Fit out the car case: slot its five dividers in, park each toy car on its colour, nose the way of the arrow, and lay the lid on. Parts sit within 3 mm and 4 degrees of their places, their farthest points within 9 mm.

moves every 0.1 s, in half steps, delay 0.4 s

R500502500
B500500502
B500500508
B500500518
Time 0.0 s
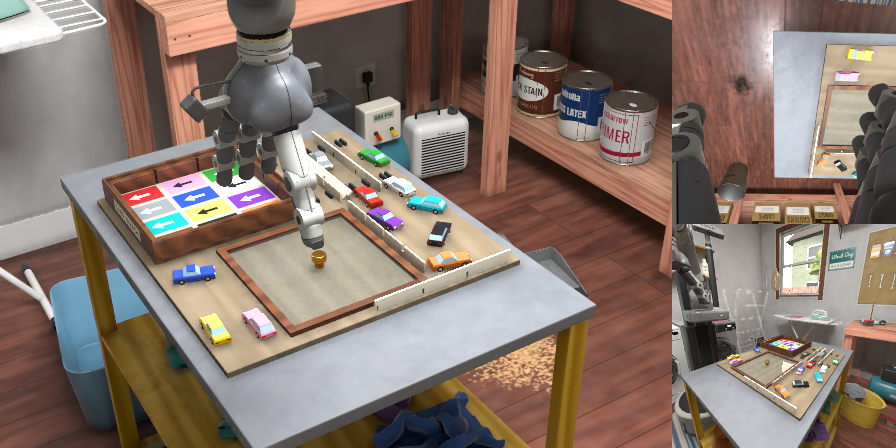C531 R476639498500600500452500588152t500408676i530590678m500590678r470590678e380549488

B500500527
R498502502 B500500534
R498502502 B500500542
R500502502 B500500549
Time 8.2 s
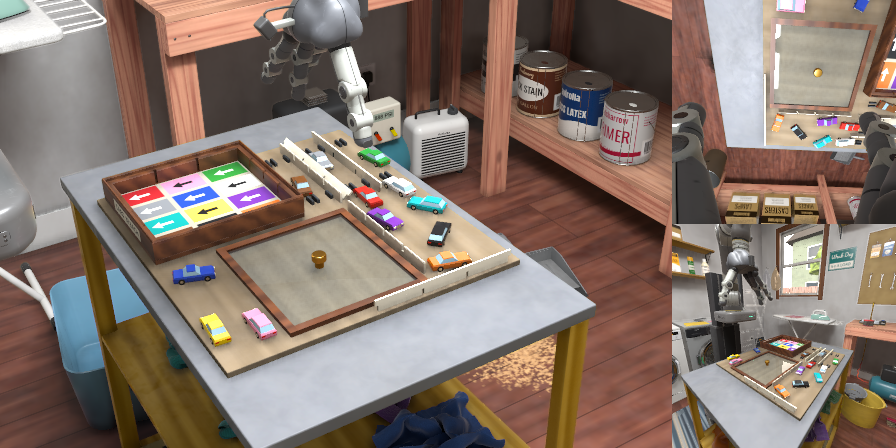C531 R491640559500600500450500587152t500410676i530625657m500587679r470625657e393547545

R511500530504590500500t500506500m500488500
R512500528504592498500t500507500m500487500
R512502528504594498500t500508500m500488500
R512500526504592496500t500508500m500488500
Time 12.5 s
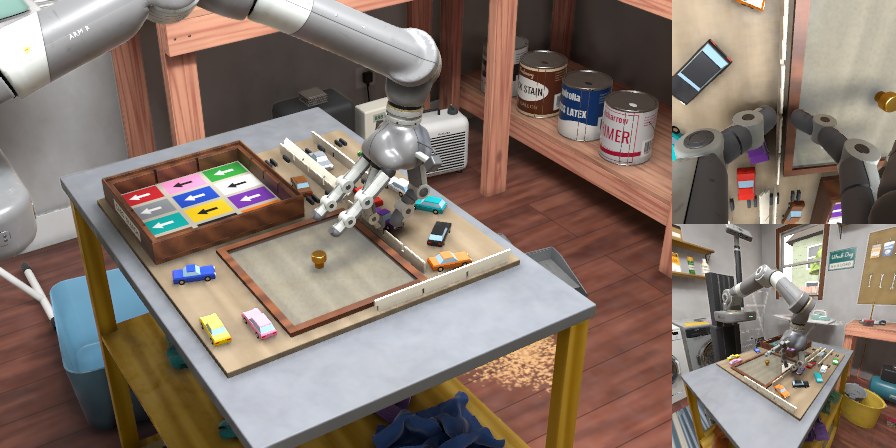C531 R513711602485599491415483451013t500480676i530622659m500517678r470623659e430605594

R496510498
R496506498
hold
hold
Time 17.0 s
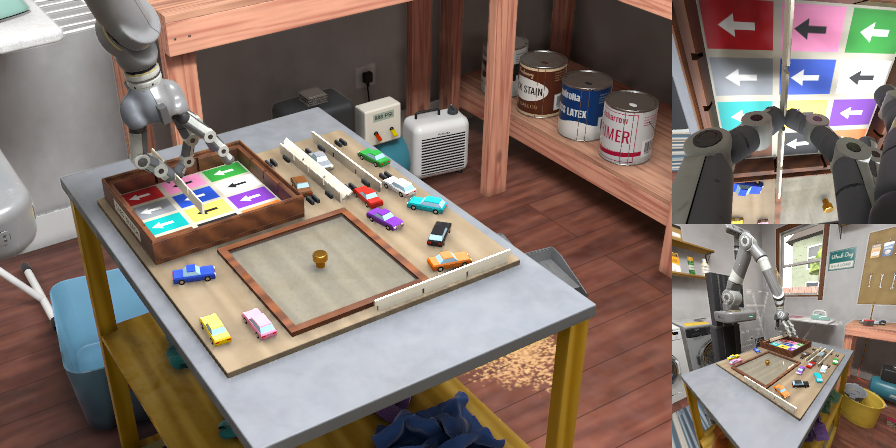C531 R418701631513599507585486550000t500489675i530595676m500509678r470595677e378548579

hold
hold
hold
R500502500
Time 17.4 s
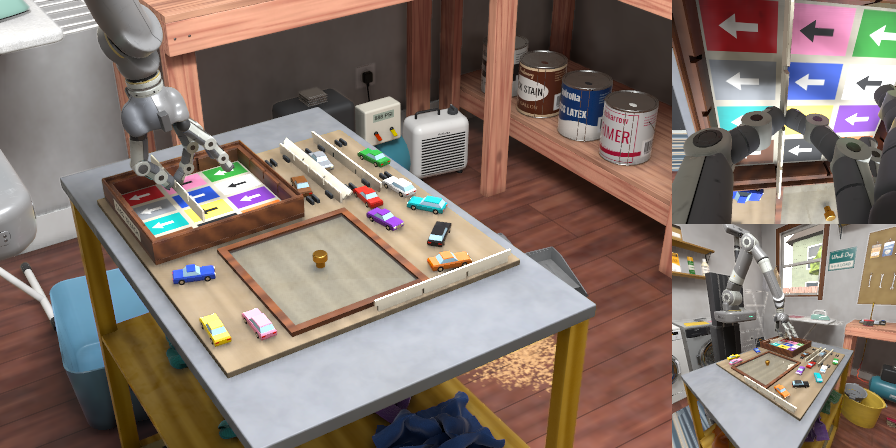C531 R418704631512599507586487550000t500489675i530595676m500509678r470595677e380550582

hold
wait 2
R496510498502500496500
R494516498504500492500
R494514500502498494500
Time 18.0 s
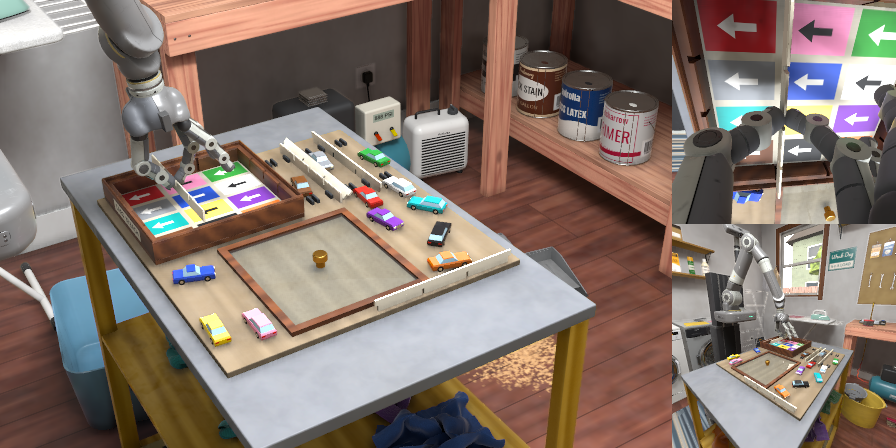C531 R418704631512599507586487550000t500489675i530595676m500509678r470595677e381550582

R496510500
R500508498500500498500
R500508496500504498500
R498510496
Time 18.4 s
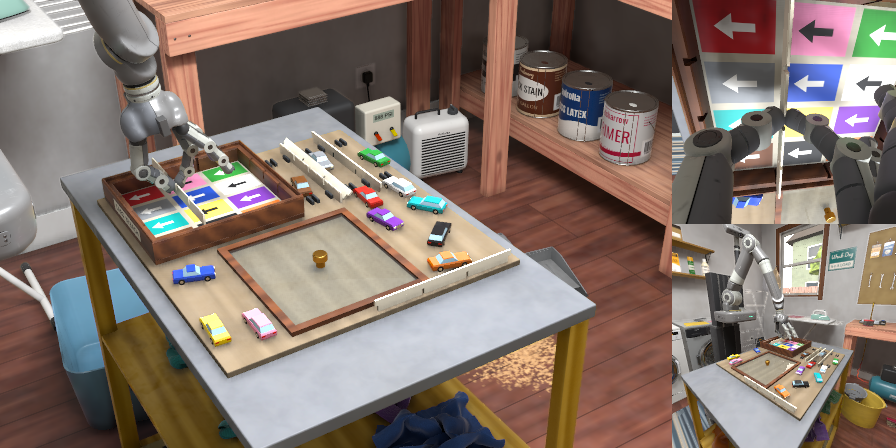C531 R417706631515599508585483550000t500489675i530595676m500509678r470595677e379550584

R496516498500498500500
R496524498
R498530498
R498528498
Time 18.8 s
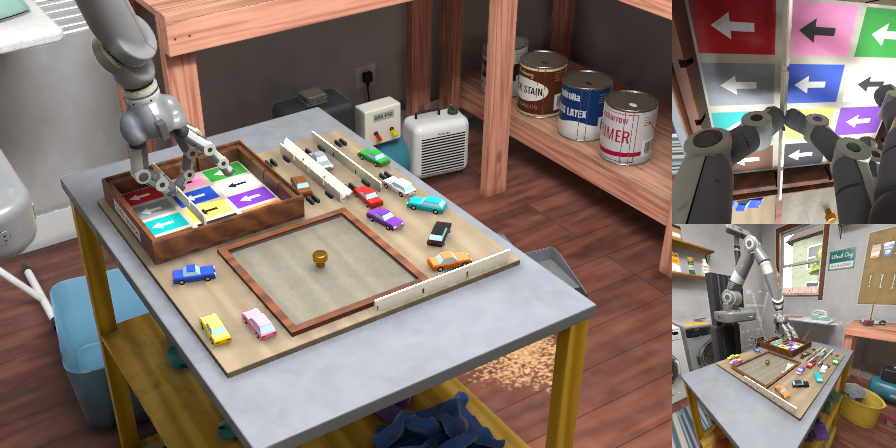C531 R418707631516598508585482549000t500489675i530595676m500509678r470595677e379551586

R498524498
R498520498
R498516498
hold
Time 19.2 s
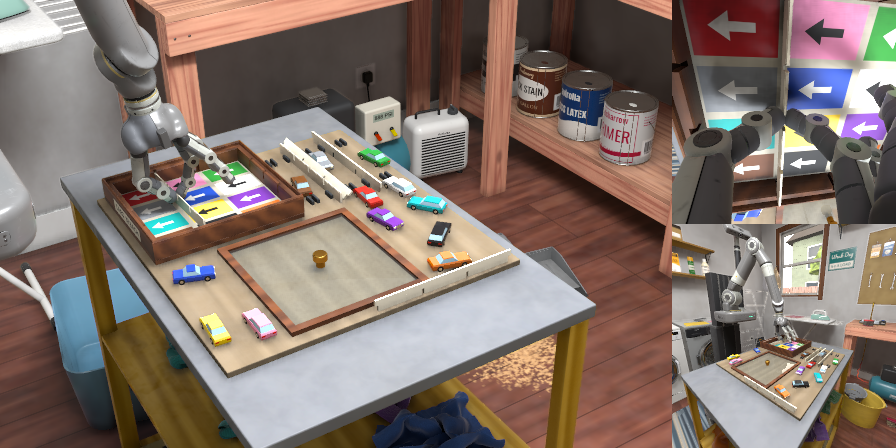C531 R417712631515598508585483550000t500489675i530595676m500510677r470595677e380553590

hold
hold
R498508500t500508497m500485494
R498504500t500499500m500499500
Rt500498500m500501500
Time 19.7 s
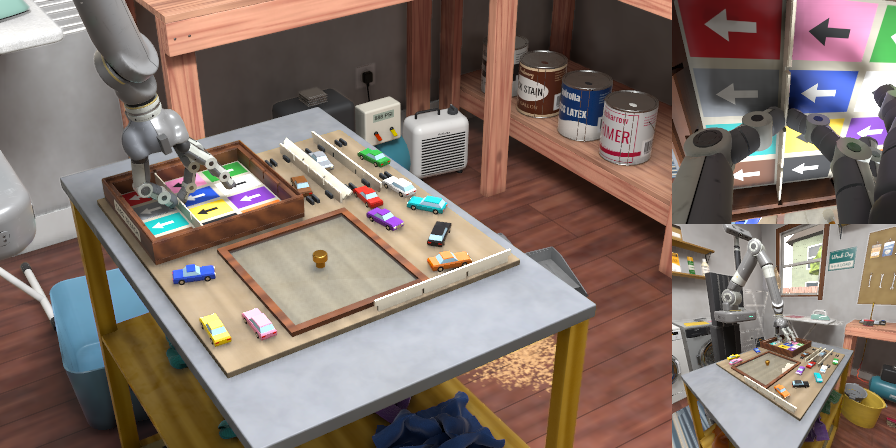C531 R417714631516598509585482550000t500490674i530595676m500510678r470595677e380555592

Rt500497500m500502500
Rt500497500m500503499
Rt500497500
Rt500497500m500503500
Ri500510495m500503500r500510495
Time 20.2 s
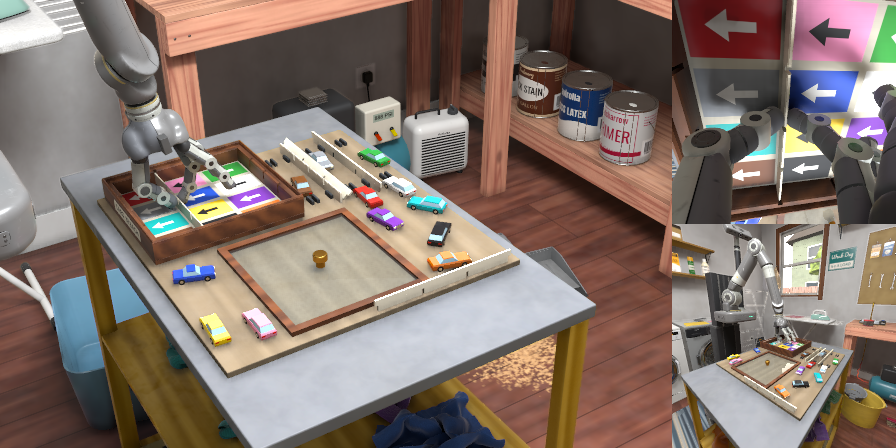C531 R417714631515598508585483550001t500488674i530595676m500512678r470595677e380555592

Rt500497501i500517491r500517491
Ri500520488r500521487
R498498498t500497501i500522484r500521484
R498486498t500504499i500513490m500492497r500512490
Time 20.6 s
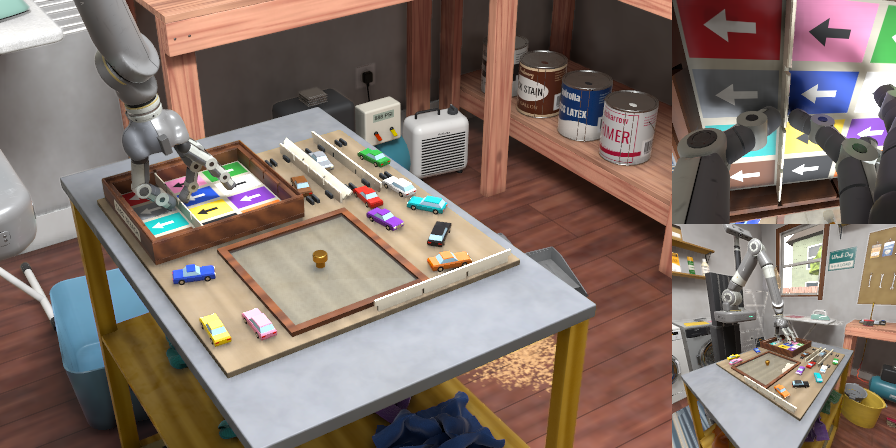C531 R418714631515598508585483550007t500485674i530595676m500515678r470595677e381555592

R498470498t500501501i500509492m500498501r500510491
R502452500t500507497i500501499m500490496r500506495
R512444508t500499501i500502498m500502502r500507494
R536458523r500503497
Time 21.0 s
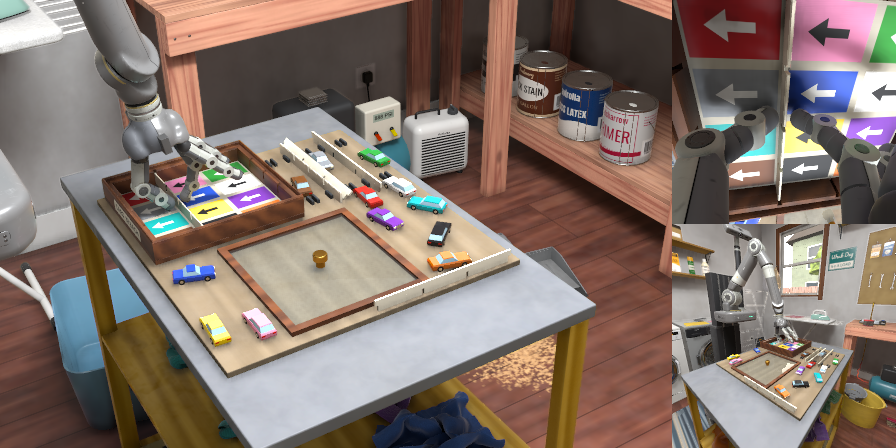C531 R418713631515598508585483550011t500482675i530619662m500516678r470616664e381555592

R559476537r500504496
R585492551i500501499r500502498e570534515
R603500562m500501500
R611502566502502500500
